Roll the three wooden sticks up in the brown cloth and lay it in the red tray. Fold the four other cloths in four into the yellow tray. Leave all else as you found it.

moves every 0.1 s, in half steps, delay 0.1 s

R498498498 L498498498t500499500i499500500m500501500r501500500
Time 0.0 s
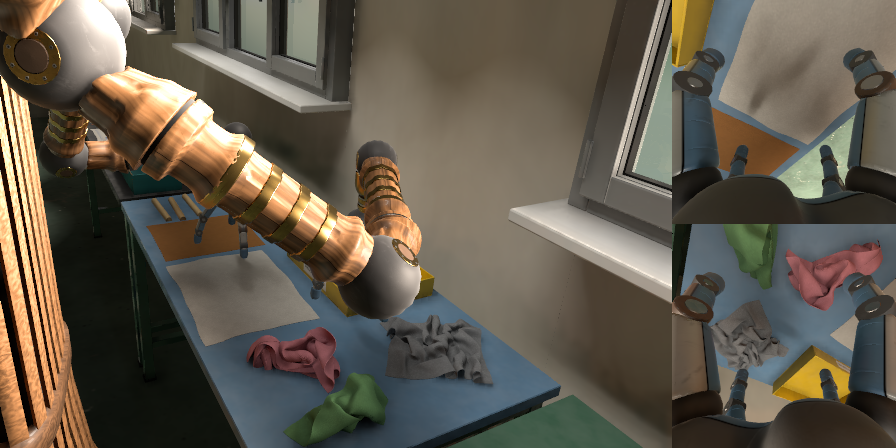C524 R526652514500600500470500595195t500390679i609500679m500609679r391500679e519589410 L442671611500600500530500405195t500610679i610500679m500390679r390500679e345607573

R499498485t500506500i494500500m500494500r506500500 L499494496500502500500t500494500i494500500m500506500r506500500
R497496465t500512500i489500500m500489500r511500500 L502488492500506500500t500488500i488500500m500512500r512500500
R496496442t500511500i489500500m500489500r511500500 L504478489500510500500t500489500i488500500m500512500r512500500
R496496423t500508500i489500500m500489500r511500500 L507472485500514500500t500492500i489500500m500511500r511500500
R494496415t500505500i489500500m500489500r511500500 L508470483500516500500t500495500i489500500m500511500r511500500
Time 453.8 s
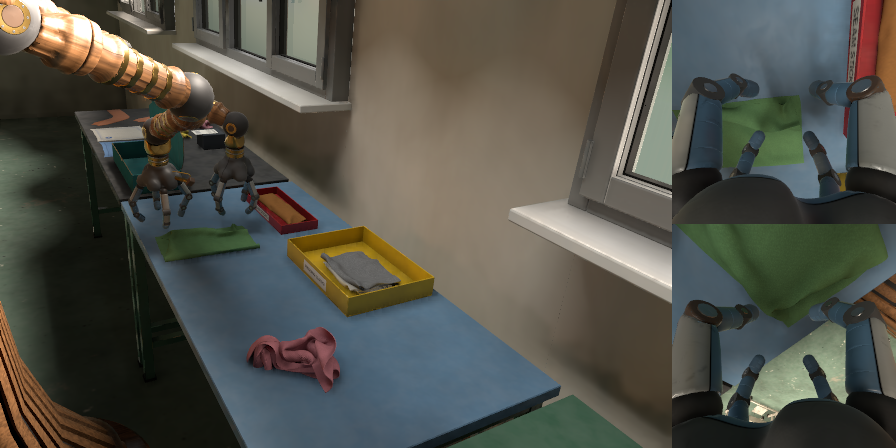C524 R373680662495599511410500457099t500440679i560500679m500559679r440500679e421567571 L425680693495599510545494589099t500560679i559500679m500441679r440500679e336562690

R532482446492522498500 L480484518495496497500e478490510
R544486436492520498500e550490468 L472484527495496497500
R552490431494520501500e555492461 L465486529497496497500
R555492434494522501500 L462492525497496497500
R557494443492522498500 L462494516497494497500
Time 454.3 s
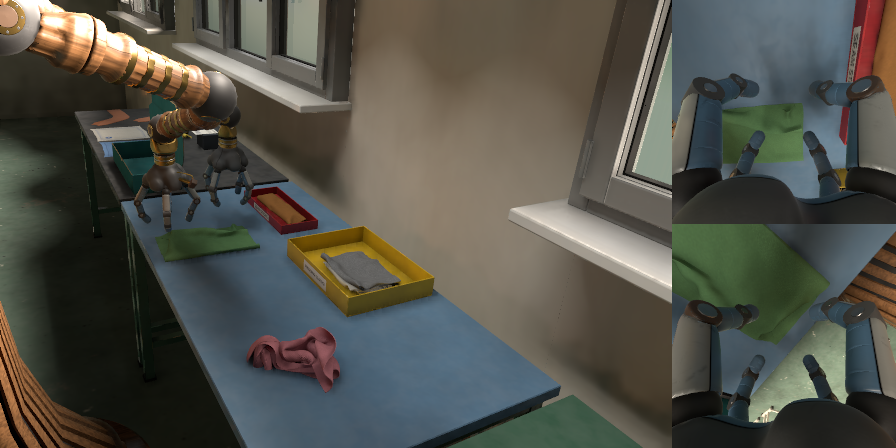C524 R384676645498600506403499478099t500440679i560500679m500559679r440500679e436565561 L419676699498600505541496591099t500560679i559500679m500441679r440500679e327559694

R558498451492520498500 L460496506496492499500
R564504458494520499500 L454502496496490499500
R571506464496520499500e530500465 L447506489497490497500
R573510473496520499500e525498471 L442508484497490497500
R576512481496520499500e518504475 L438512483498488500500
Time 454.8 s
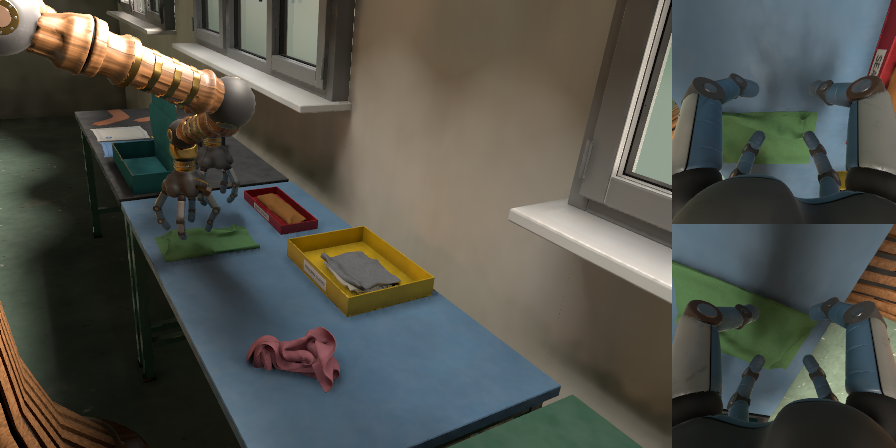C524 R403677634499600502400499498099t500440679i560500679m500559679r440500679e447565549 L406677700500600502534499594099t500560679i559500679m500441679r440500679e314560695

R571516493498520500500e507510487 L439516481498486500500
R565518504498518498500 L443518478498488500500
R555524510498514498500 L450526475498488500500
R545530510500512500500 L461530473500488500500
R531526507502508500500 L471526473500492502500
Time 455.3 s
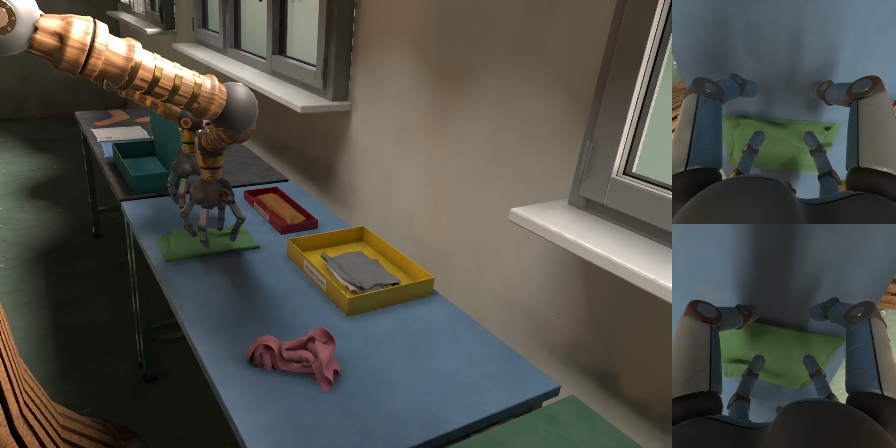C524 R421683635500600499401500515099t500440679i560500679m500559679r440500679e450567545 L391683694501600500521500598099t500560679i559500679m500441679r440500679e298564693

R522518503502506498500 L479518481500496502500
R512508501 L490506490500498500500
hold
hold
hold
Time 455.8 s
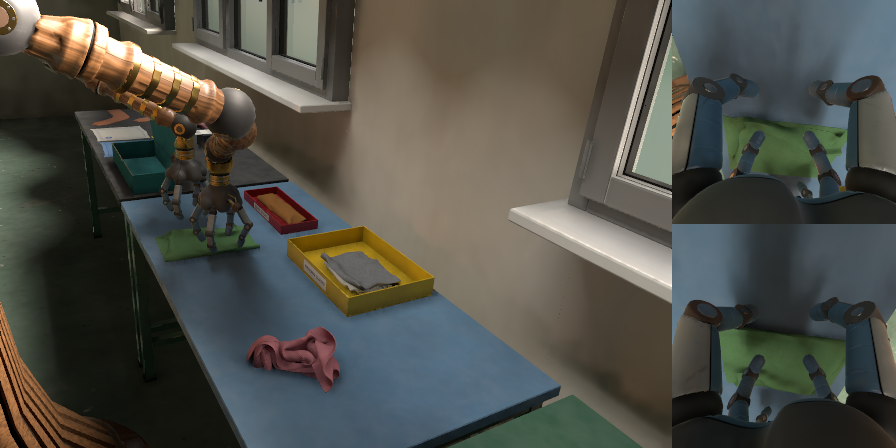C524 R425687636500600500402500518099t500440679i560500679m500559679r440500679e448570545 L387687691500600500518500598099t500560679i559500679m500441679r440500679e294567691

R497508493500504500500 L506508493500504500500
R494516489500508500500 L515518489500508500500
R493526484500510500500e491514502 L524526485500512500500
R494530482500512500500e489516502 L528530482502514500500
R492530482500514500500e488520497 L527528481502512500500
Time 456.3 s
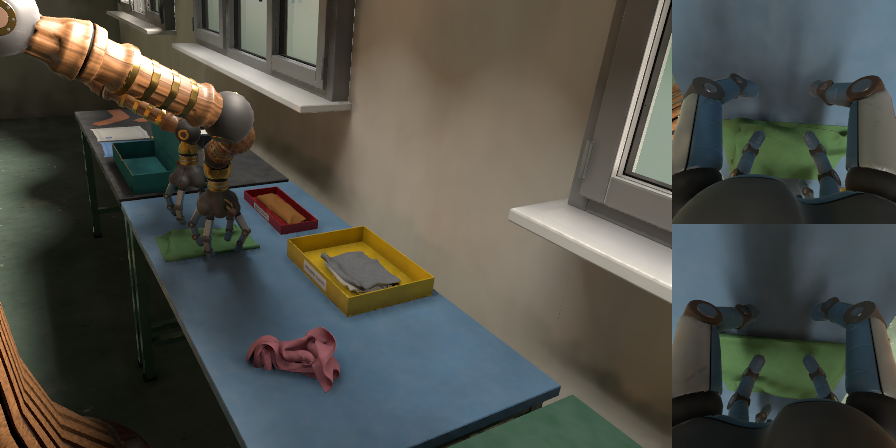C524 R424692634500600500403500525099t500440679i560500679m500559679r440500679e447572544 L391692689500600500525500597099t500560679i559500679m500441679r440500679e299569690

R491526484500512498500 L522524484500510500500
R493520486500508498500 L517518487500508498500
R496512491500506500500 L510510492500506498500
L505504495
hold
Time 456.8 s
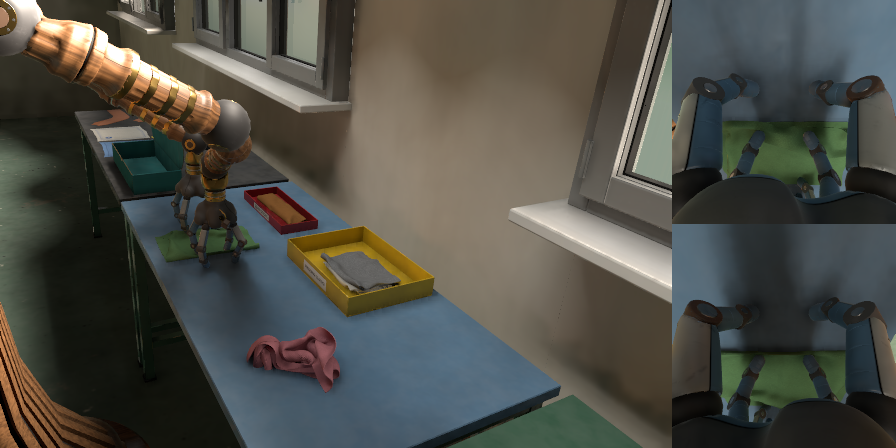C524 R423698631500600499406500533100t500440679i560500679m500560679r440500679e446576543 L396697686500600500533500594099t500560679i559500679m500441679r440500679e306573689

hold
hold
R498500498 L498500498
R498504498 L498502498
L498502498
Rm500501500
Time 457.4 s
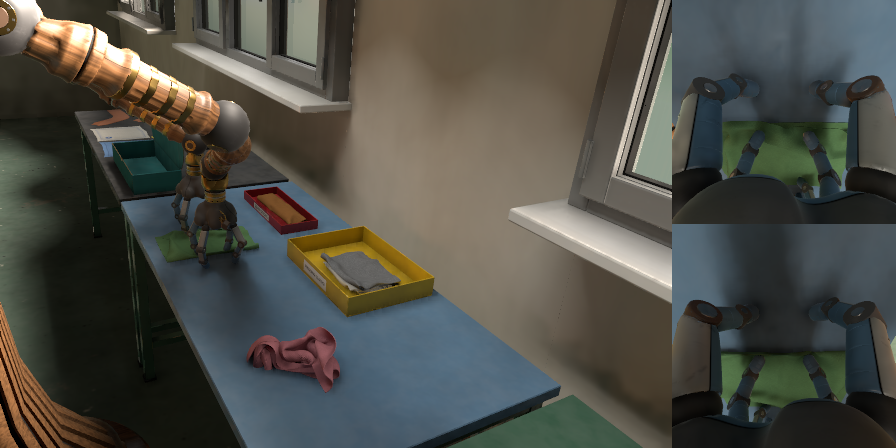C524 R423698631500600500406500533099t500440679i560500679m500559679r441500679e445576543 L396698686500600500533500594099t500560679i559500679m500441679r440500679e307573689

R499502496
L498502498
R499504496 Lm500499500
R498504498500500500500
hold
hold
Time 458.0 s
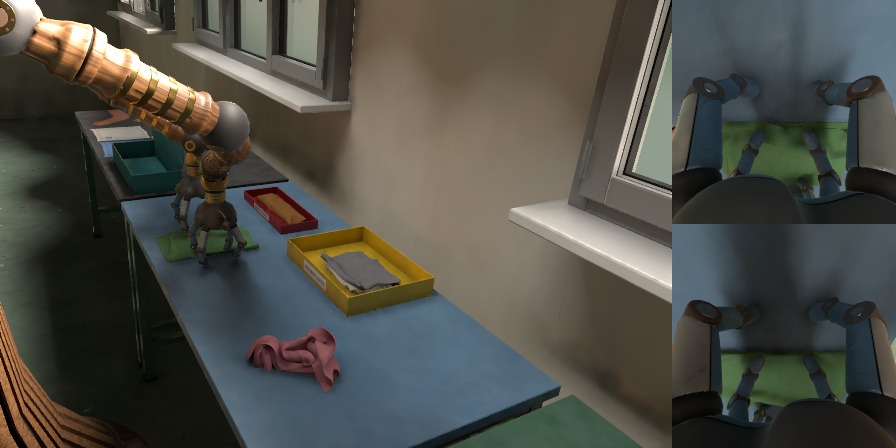C524 R422698631500600501406500533099t500440679i560500679m500559678r441500679e445576542 L396698686500600499533500594099t500560679i559500679m500441679r440500679e306574689

Rt500504500i497500500m500498501r502500501 Lt500497500i497500500m500502500r503500500
Rt500506500i495500500m500496501r504500501 L501502496t500495500i495500500m500505500r505500500
R498504500m500496500r505500500 L501502494
R498504500t500506500i495500500m500495500r505500500 L502502492t500495500i495500500m500505500r504500500
R498504500t500506500i495500500m499495500r505501500 Lt500495500i495500500m500505500r504500500
R498504500t500506500i495500500m499495500r505501500 L501502494t500495500i495500500r504500500
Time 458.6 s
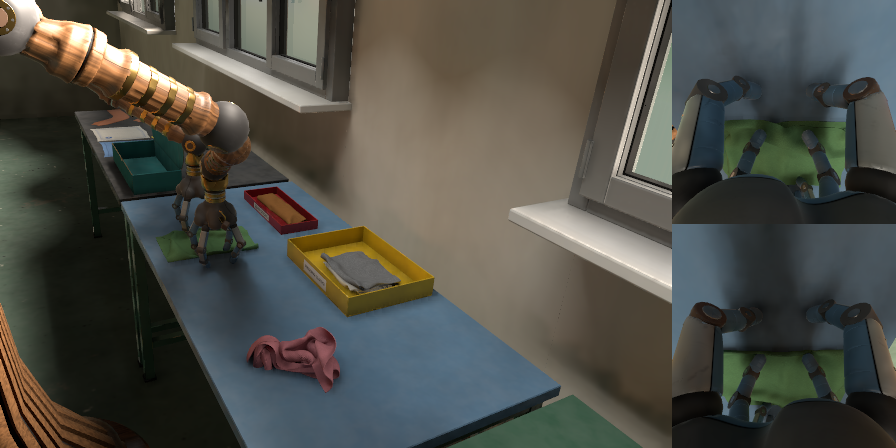C524 R422698632500600501406499533089t500447679i555500679m501556679r445499679e445577542 L397698685501600499533500594089t500554679i554500679m501445679r444500678e307574689

R496504499t500506500i495500500m499495500r505501500 L502502492t500495500i495500500m499504500r504500500
R496502501t500506500i495500500m499496500r505500500 L500502492t500495500i495500500m499504500r504499500
R496502501t500506500i495500500m499496501 L500502492t500495500i495500500m499504500r504499500
R496502499t500506500i495500500m500496501r504500501 Lt500495500i495500500m499504501r503499501
R496502499t500506500i495500500m500496501r504501501 L501500494t500496500i495500500m499504501r503499501
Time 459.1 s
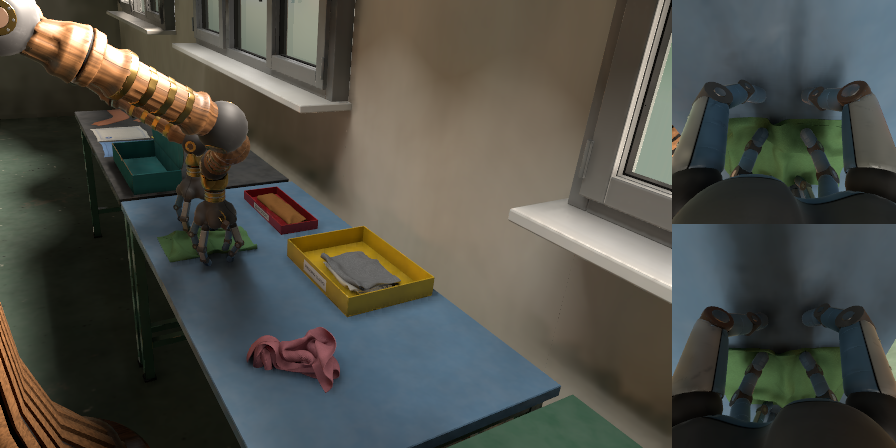C524 R422698633500600501406500533072t500457679i548500679m500549678r451499678e444577544 L397698684501600499533500594075t500546679i547500679m501451678r449501678e307574689

R498504502t500506500i495500500m499495500r504501500 L502500492t500496500i495500500m500504500r503499500
R498504502t500506500i495500500m499495500r505501500 L502502492t500496500i495500500m500505500r504499500
R498504500t500506500i495500500m499495500r505501500 Lt500496500i495500500m500505500r504499500
R498504500t500506500i495500500m499495500 L501502494t500496500i495500500
R496502499t500506500i495500500m499496501r504501501 L501502494t500496500i495500500m499504500r503500500
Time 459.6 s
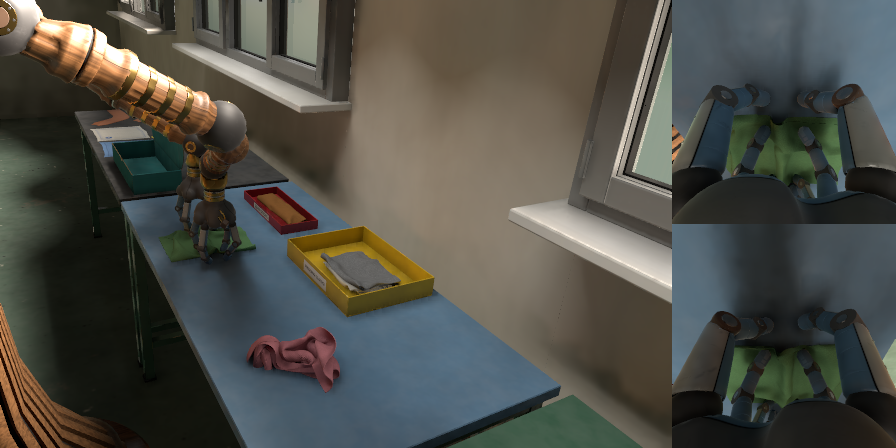C524 R421698634500600500406499533056t500467679i540500679m501542679r458499678e443577545 L398698683501600499533500594062t500539679i539500679m501457679r454500678e308574688

R496502499t500506500i495500500m499496501r504501501 L499502494t500496500i495500500m499504500r503500501
R498502502t500506500i495500500m500496501r504501501 L499502494t500496500i495500500m499504500r503500501
R498504502t500506500i495500500m500495500r505501500 L501500494t500496500i495500500m499504501r503499501
R496504499t500506500i494500500m499495500r505501500 L501502494t500496500i495500500m499504500r504499500
R496504499t500506500i494500500m499495500r505501500 L499502494t500496500i495500500m500504500r504499500
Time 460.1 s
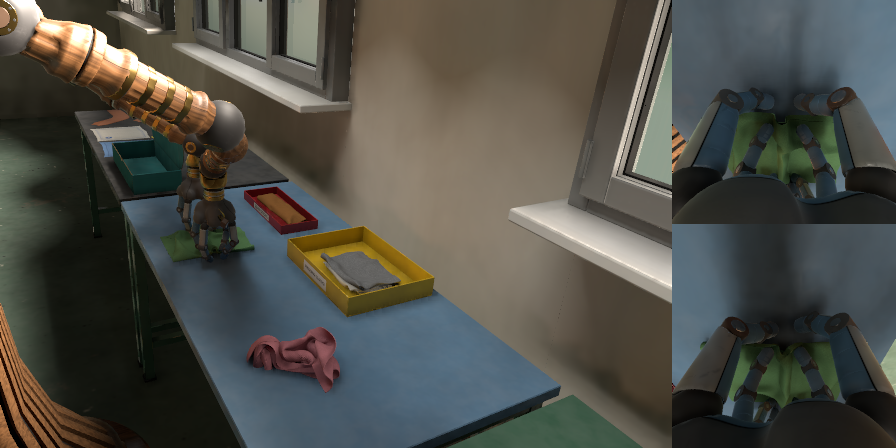C524 R421698635500600500406500533039t500476679i533500679m501535679r465499679e442577546 L398698682501600499533500594049t500533679i532500679m500463678r460501678e308575688

R496504501t500506499i494500499m499496500r504500500 L499502494t500496500i495500500m500504500r504499500
Rt500506499i494500499m500496500r504500500 L501502494t500496500i495500500m500504501r503499501
R498502502t500505500i495500500m499496501r504500501 L501500494t500496500i495500500m499504501r503499501
Rt500504500i496500500 L501502494t500496501i495500500m499504501r503499501
R498502500t500505500i495500500m499496501r503501501 L501502494t500496500i495500500m499505500r504499500
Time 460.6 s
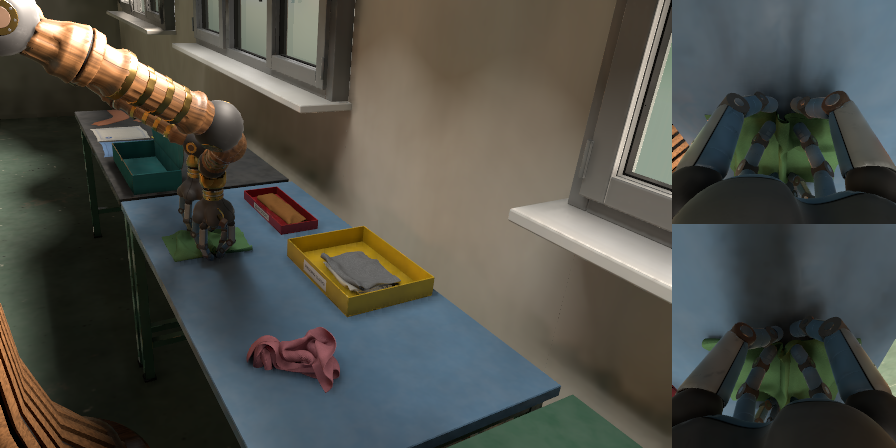C524 R420698636500600500406500533022t500485679i524500679m501527678r472499678e441577547 L399698681501600499533500594036t500526679i525500679m501470679r466501678e308575688

R498504502t500505500i495500500m499496500r504501500 L499502494t500495500i494500500m499505500r504499501
R498504502t500505500i495500500m499495500r505501500 L499502494t500494499i494500499m499505500r504499500
R496502499t500505500i495500500m499496500r504501500 L501502494t500495500i494500500m500504501r504499501
R496502499t500506500i495500500m499496501r504501501 L501502494t500495500i494500500m500504500r504500500
R498504502t500506501i495500500m499496501r504501501 L499502494t500496500i495500500m500504500r504500501
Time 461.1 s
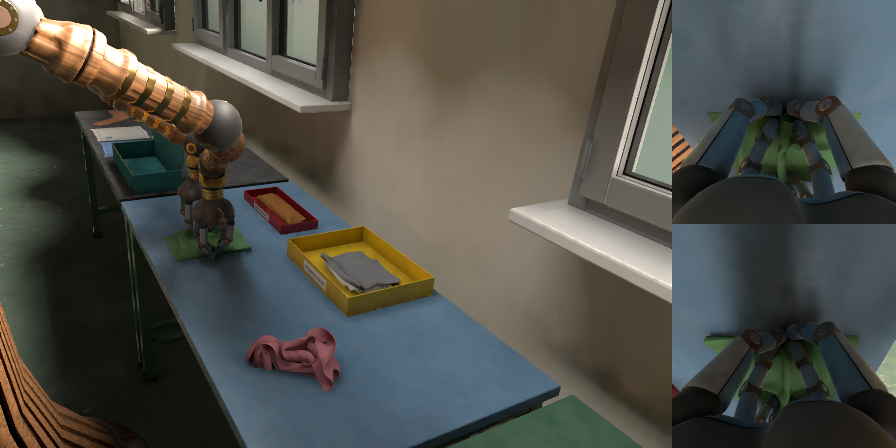C524 R420698637500600500406500533009t500492679i518500679m501521679r478499679e441577548 L399698680501600499533500594021t500519679i517500679m500478679r473500678e309575688

Ri494500499m499495500r505501500 Lt500495500i494500499m499505500r504500500
Ri493500499m499494500r506500500 Lt500495500i494500499r504499500
R497506497i492499499m499493499r502500499 L500502498t500495500i493499499m500505500r504499500
Ri491499499m499498499 Lt500494499i493499499m501505500r504500500
Ri489499499 Lt500493499i498500498m501506499r504500500
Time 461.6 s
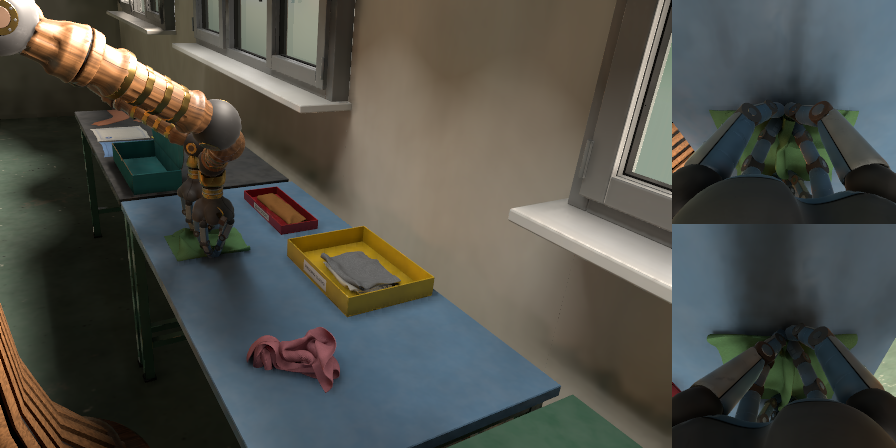C524 R419698638500600500406500533003t500495682i515501681m501517680r480499680e440577548 L399698679500600500533500594011t500513680i512500680m499483679r479500679e309575688

R498506498i489500499 Lt500497498i498500498m501502499r505500500
R498506498t500507497i490499496m499494498r505500498 L498504498r506500500
Rt500511495i487499491m499490496r509500496 Lr506500499
Rt500514493i483499487m499486493r513500493 Lt500494498i493500497m500506498r503500498
Rt500514493i482499488r513500493 Lt500491496i489500494m500511495r507500495
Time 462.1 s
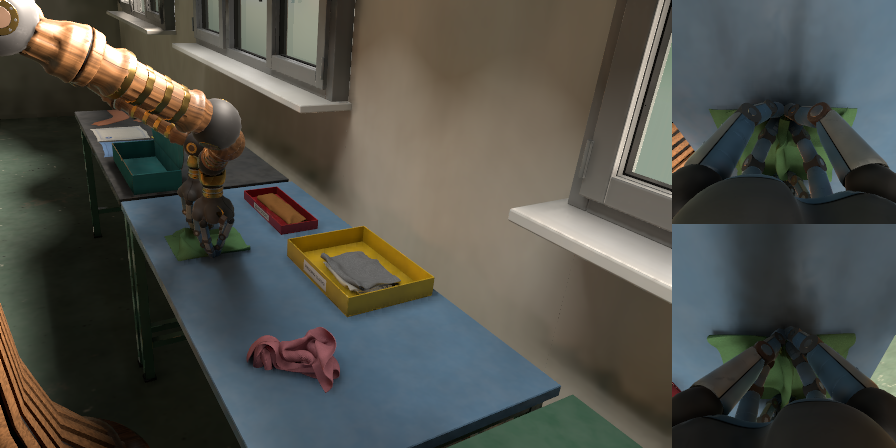C524 R419697638500600499406500533001t500494682i512501683m500515679r481500679e440577548 L400698679500600500533500594009t500512680i513500680m500483680r483500680e309575688

Lt500489494i485500491m500514492r511500493
hold
L500502498
Lt500490495i486500492m501513493r509498495
R498498498 L500496498
R498492498 L498490498502500500500
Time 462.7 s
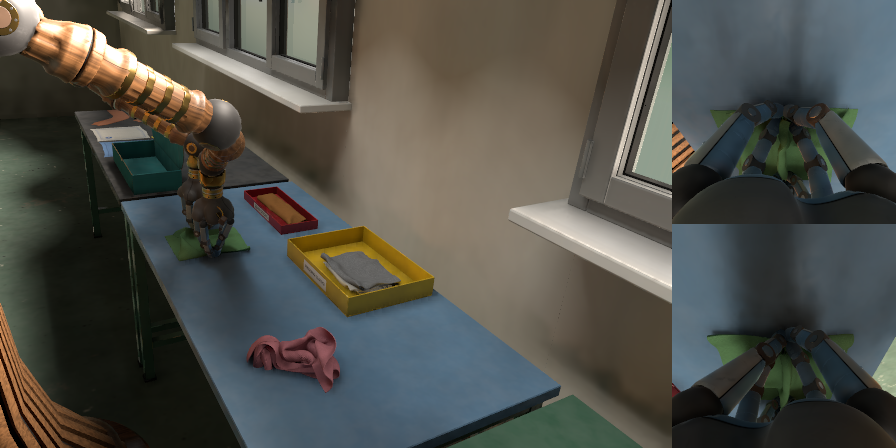C524 R419698638500600500406500533000t500495682i512502682m500515679r482501679e440577548 L399698679500600500533500594006t500510679i512500680m499484679r485502677e309575688

R498482498 L498480498
R498472498 L498472498
R499468496 L498470498
R499470496 L499470496
R500474498 L500472498
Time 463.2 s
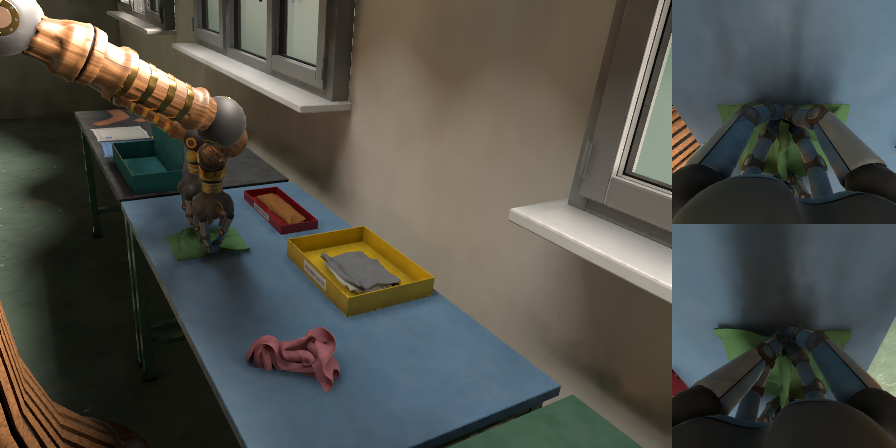C524 R419693638500600500406500533000t500495682i512502682m500515679r482501679e443575547 L399693679500600500533500594002t500508679i511497679m501486678r485501677e308572689

R498476500 L500474498
R498480500 L498480498
R498486498 L498486498
R498492498
L500496498
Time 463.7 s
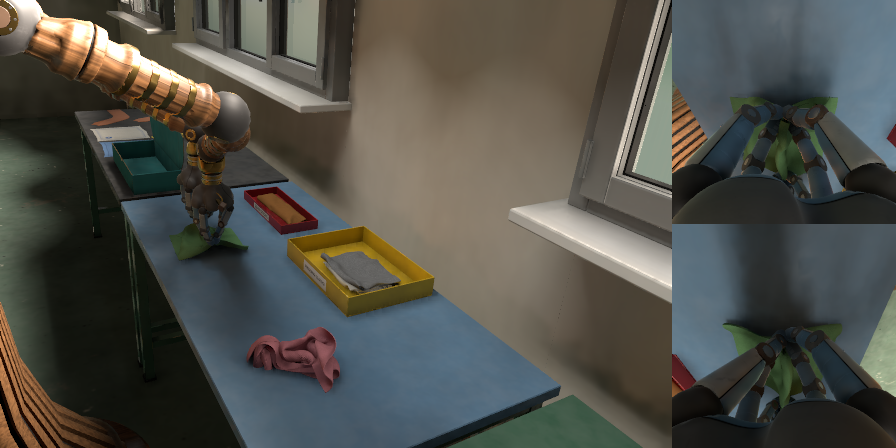C524 R419687638500600500406500533000t500495682i512502682m500515679r482501679e445572546 L399687679500600500533500594002t500508679i511497679m501486678r485501677e307569691

R501498496
hold
L498498498
R498498498
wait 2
R497482495503500497500e505486503 L498482498503502497500
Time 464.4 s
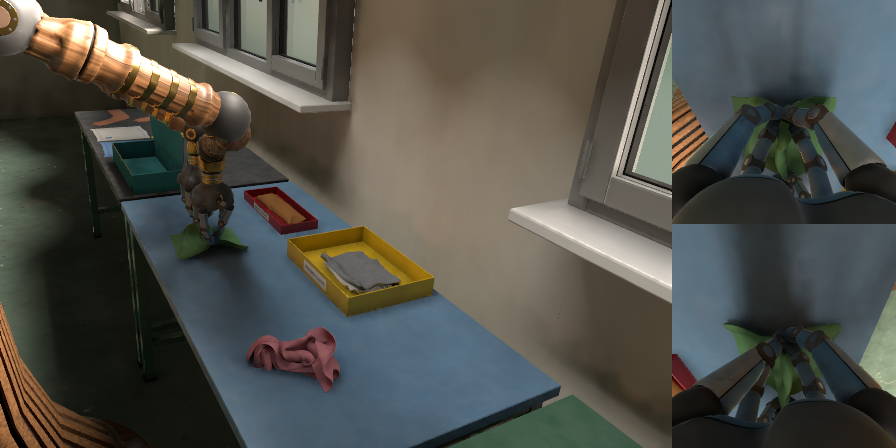C524 R419687638500600500406500533000t500495682i512502682m500515679r482501679e445572546 L400687679500600500533500594002t500508679i511497679m501486678r485501677e307569691

R497464495506500491500e516474501 L497462497506502493500
R497446495507500487500e521468498 L495446497507500487500
R496436491507500485500e521466496 L495436495507498485500
R500426492507500485500e523458497 L497428495507498485500
R504426491507498487500e523454499 L502426492507498487500
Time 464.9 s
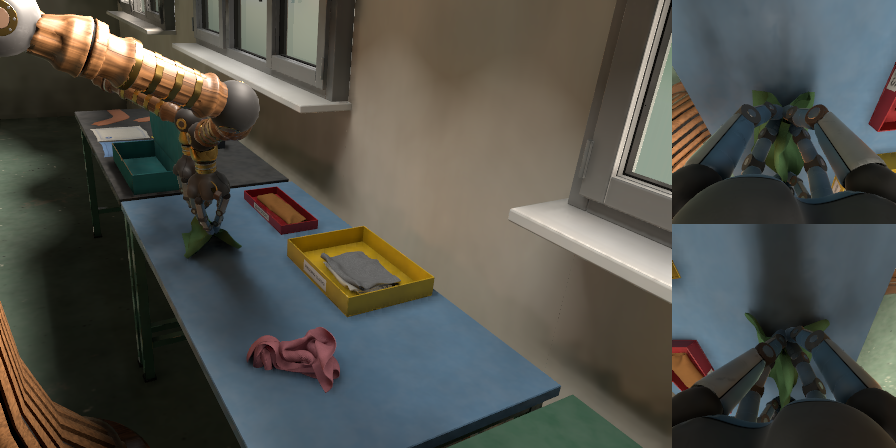C524 R419676637509599505406507533000t500495682i512502682m500515679r482501679e451565545 L399676679509599505533492594002t500508679i511497679m501486678r485501677e299564693

R508432490505498487500 L504432491507498487500
R512440490504498489500 L508440491507498487500
R519452488504498491500 L513450486504500491500
R526460483504500493500 L522460482504500493500
R540464478504500493500 L535466479503498495500
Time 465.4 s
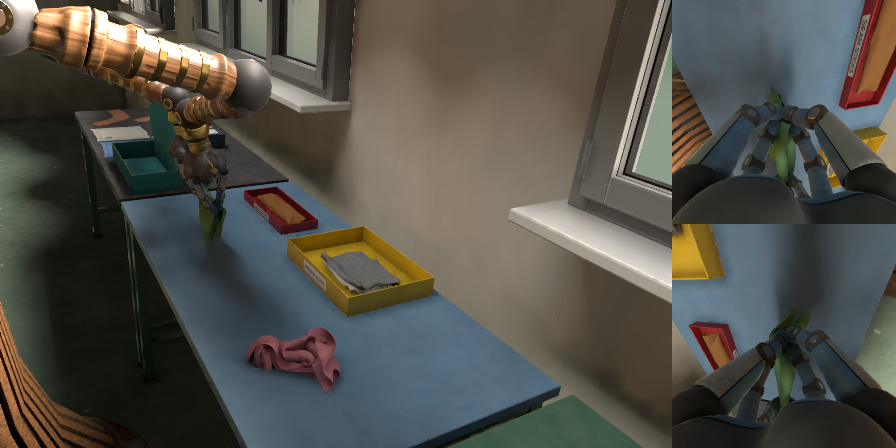C524 R423658635520597512407516532000t500495682i512502682m500515679r482501679e457554542 L401658678520597512530482594002t500508679i511498679m501486678r485501677e291559694

R551468474502498492500e524470474 L546466475503500495500
R559470472501498494500e528468467 L558468469504500493500
R564472471503500495500e527476461 L564472469504498493500
R568476468503500495500e525480458 L568478468503500495500
R570480468501500494500e523480458 L570480468504500493500
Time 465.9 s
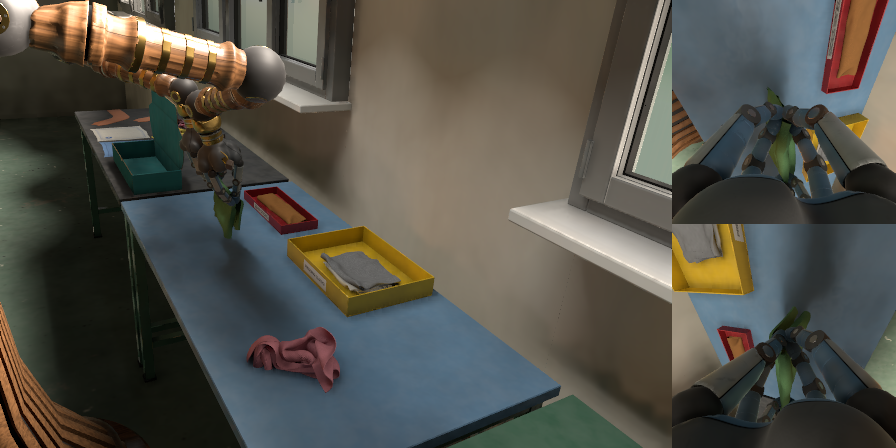C524 R438649629526595515408521532000t500495682i512502682m500515679r482501679e465546532 L416649671526595515528478593002t500508679i511498679m501486678r485501677e301560695

R570484470502500492500e521482459 L568486468504498493500
R565488473504500493500e519486461 L565488471504498493500
R563494475503500495500e516488465 L563492475504500493500
R562496477501500494500 L560496476503500495500
R562496477501500494500 L559496474503500495500
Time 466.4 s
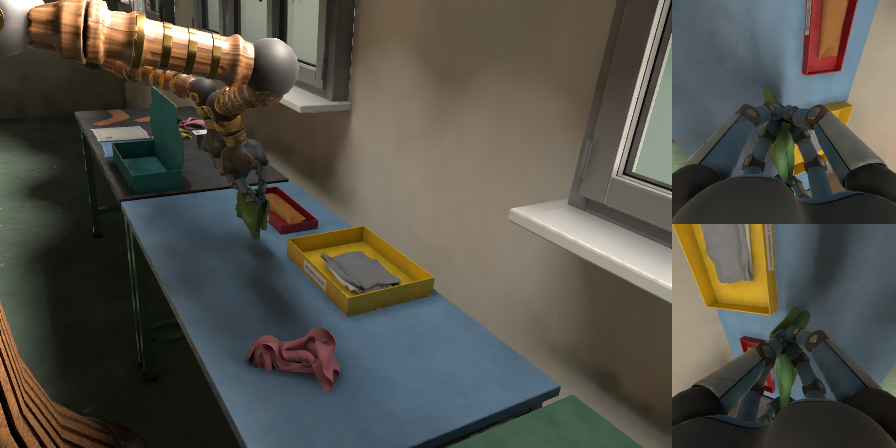C524 R457646622532593517409525533000t500495682i512502682m500515679r482501679e472541520 L435646664531593518526474593002t500508679i511498679m501486678r485501677e319563693

R560496476503498497500 L560496476
R563496475503500497500 L562496477501500494500
R565498475503500497500 L563496475501500494500
R564496477503500495500 L563496475503500495500
R564496477503500495500e507488477 L562498477503500495500
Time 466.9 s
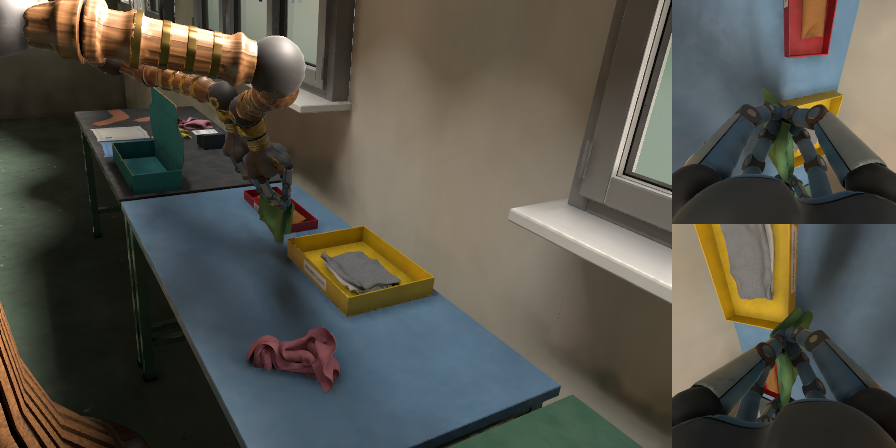C524 R475645616535592519410528532000t500495682i512502682m500515679r482501679e475539510 L453646658535592519525471593002t500508679i511498679m501486678r485501677e336566689

R564496477e507488479 L564496477503500495500
R566496479501500496500 L564496479503500495500
R564498479503500495500 L564498479501498494500
R566498479503500495500 L563496481501498494500
R563498481503498497500 L563496481503500495500e562494470
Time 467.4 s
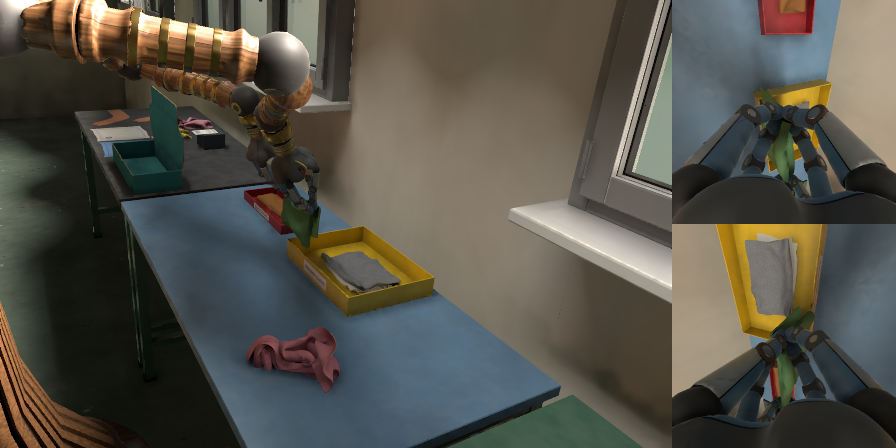C524 R494645611539590521411531533000t500495682i512502682m500515679r482501679e477537502 L472645653538590521523469592002t500508679i511498679m501486678r485501677e352567683

R563496481503500497500 L563498481503500495500
R565496485503500495500 L563498483503500495500
R564498487 L562498487503500495500
R564498487501500494500e500504502 L564496489501500494500
R563498491e499502506 L563498491501500494500
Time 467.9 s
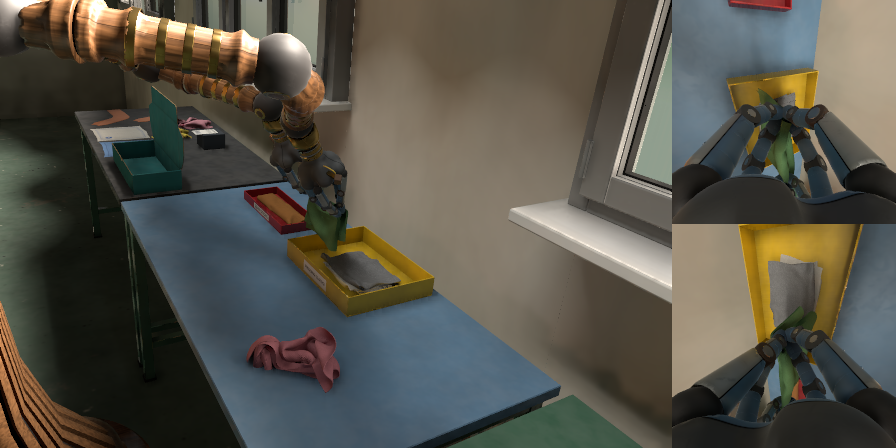C524 R513645607542588523412533533000t500495682i512502682m500515679r482501679e478536497 L491645648541588523521466591002t500508679i511498679m501486678r485501677e368566675

R563498493503500495500e499506506 L561498493503500495500
R562498495503500495500 L560498495503500495500
R562502495503500495500 L562502497503500495500
R562504497503500495500 L564504497504500493500
R562508497503500495500 L562508499
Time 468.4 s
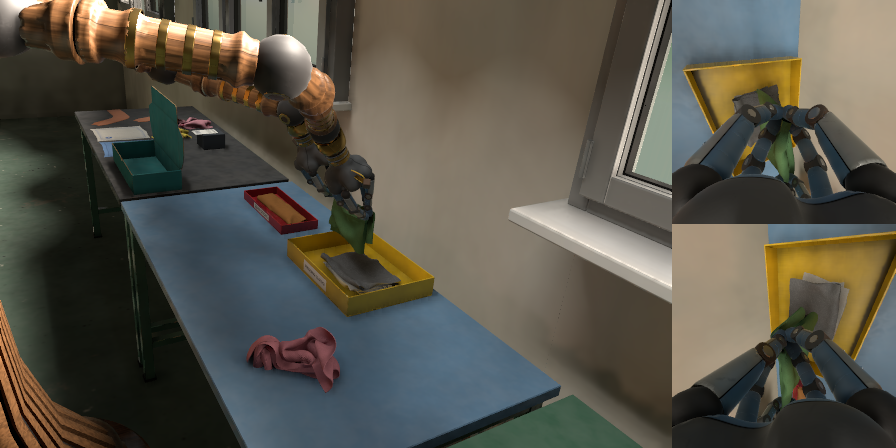C524 R532645605545586524413536534000t500495682i512502682m500515679r482501679e477537497 L509646647544586525520463591002t500508679i511498679m501486678r485501677e381565664

R564510499503500495500 L561510501501500494500
R563512501503500495500e491524535 L563510501502500492500e552494439
R561512503503500495500 L563512503504500493500
R554510503501500494500 L556510506
R546510504501500494500 L546510504503500495500
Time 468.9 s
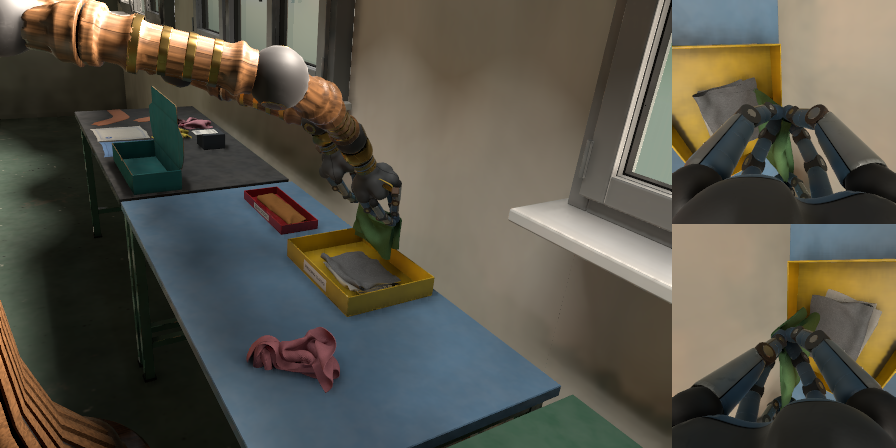C524 R551649606548583527414539534000t500495682i512502682m500515679r482501679e476543502 L528650647548584527518461590002t500508679i511498679m501486678r485501677e395563649

R532506503 L534506503
R520502502 L520504504
R508498502 L505498503
R498498500500500498500 L498496502
hold
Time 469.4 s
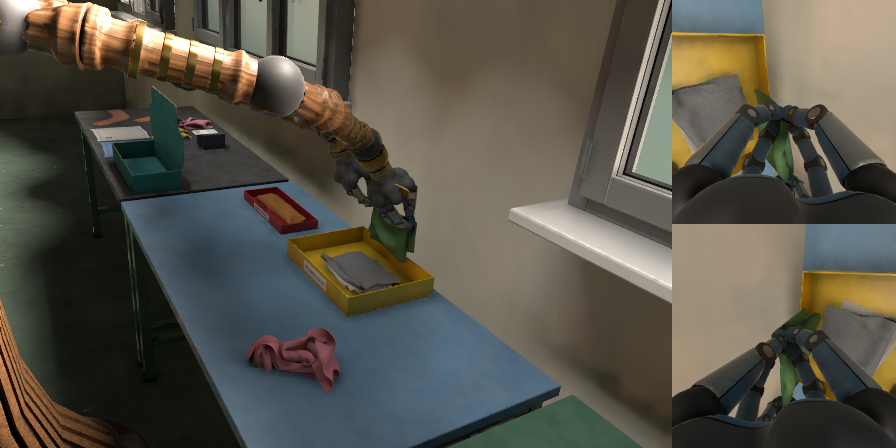C524 R560651606550582527415540534000t500495682i512502682m500515679r482501679e474547507 L538652648549582528518459590002t500508679i511498679m501486678r485501677e402563638

L494498501500500498500
L494498499
hold
hold
hold
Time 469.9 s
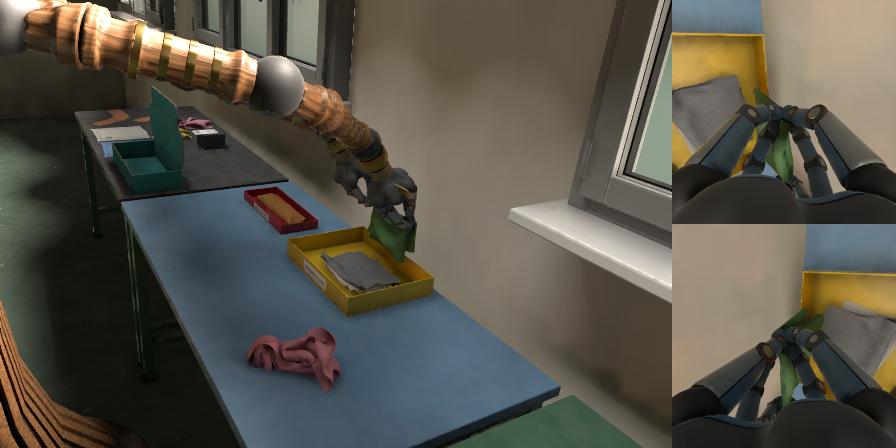C524 R560651606550582527415541535000t500495682i512502682m500515679r482501679e474547507 L538652648550582528517459590002t500508679i511498679m501486678r485501677e402563638

R496496501 L494496501
R493496503 L491494502
L491496502
hold
R496496501 L494496499
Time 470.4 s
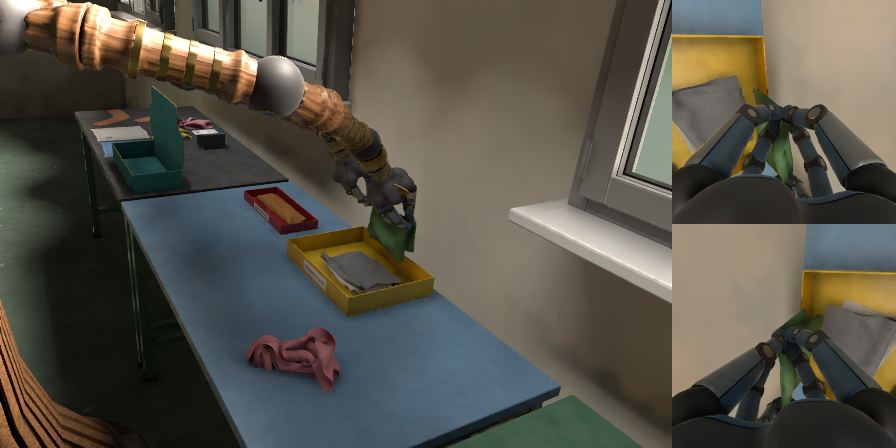C524 R560651607550582527415541535000t500495682i512502682m500515679r482501679e474547507 L537652649550582528517459590002t500508679i511498679m501486678r485501677e401563639

L494496499
hold
hold
hold
hold
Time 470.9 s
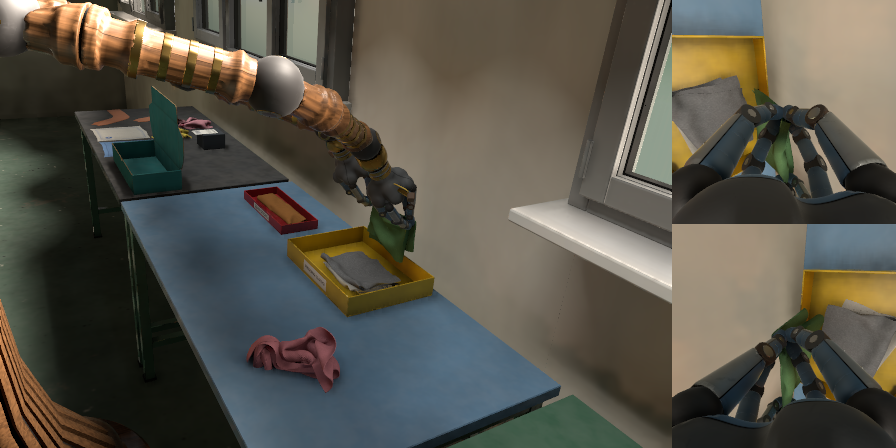C524 R560651607550582527415541535000t500495682i512502682m500515679r482501679e474547508 L537652649550582528517459590002t500508679i511498679m501486678r485501677e401563639

hold
R498506500500500498500 L498504502
R500516502503500497500 L502514502500500498500
R502526502503500497500 L502524502503500495500
R503528503503500495500 L500530502503500495500
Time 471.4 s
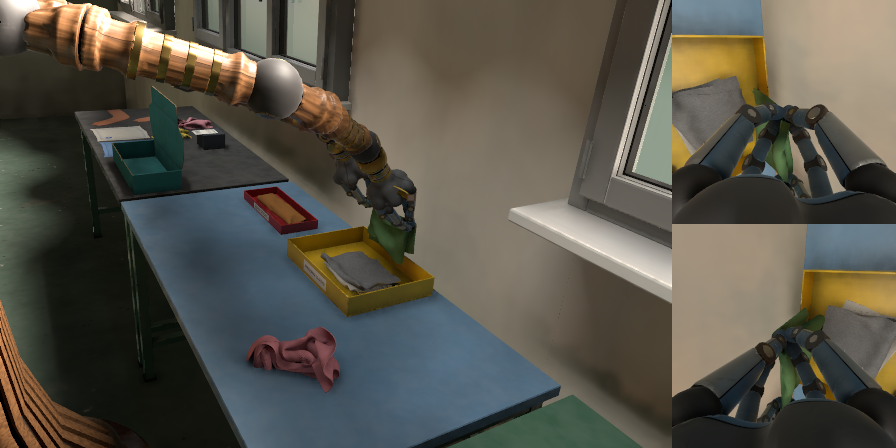C524 R560653607551581528416541535000t500495682i512502682m500515679r482501679e473549508 L538654649550582528517459590002t500508679i511498679m501486678r485501677e402564637

R500532502503500495500e484530529 L498532502503500495500
R496532501503500495500 L494532501503500495500
R494532499501500494500 L490534498
R487534495 L489532496501500496500
R483526492 L483526494
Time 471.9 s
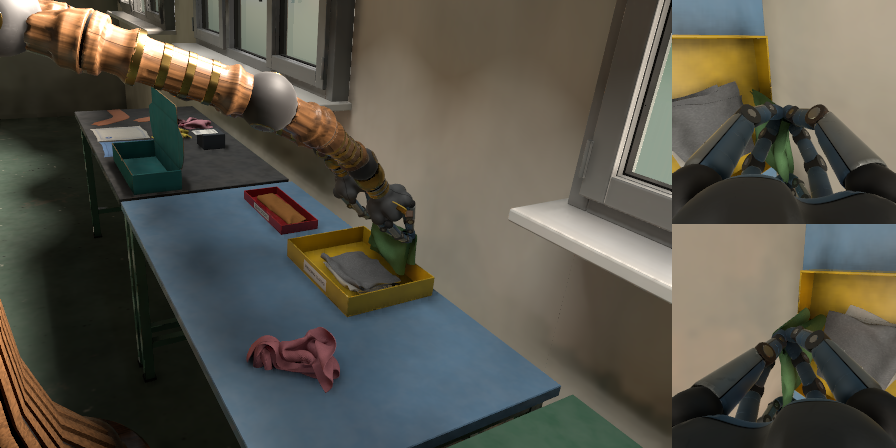C524 R562663608554579530417544536000t500495682i512502682m500515679r482501679e470556512 L539664650554579530516456588002t500508679i511498679m501486678r485501677e403569630

R479518491 L475518491500500500500
R470514487500500502500 L468512487500500502500
R465510482497500503500 L463510484497500503500
R465510482497500503500 L463510482497500503500e491506514
R466514485497500503500 L465512484497500503500
